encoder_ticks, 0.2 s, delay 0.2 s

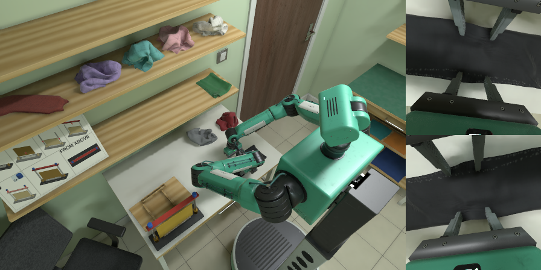R joints 64 17 -104 76 -101 68 66, 529 -52 18, -18 0 -98, 5 100 -1, 56. L joints 58 9 -112 96 37 -73 100, 421 -51 16, 27 -2 -96, -8 -100 -1, 53. Torso joints 770. Base. Camera -85 673 1405, 50 -39 -77, -63 -78 -1
2775,2240,861,2908,903,2822,2797,56,2709,2152,777,3141,2470,1218,3186,53,770,0,0,2048

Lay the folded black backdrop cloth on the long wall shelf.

2773,2238,860,2904,902,2821,2795,56,2707,2152,777,3138,2470,1221,3185,56,770,0,0,2048
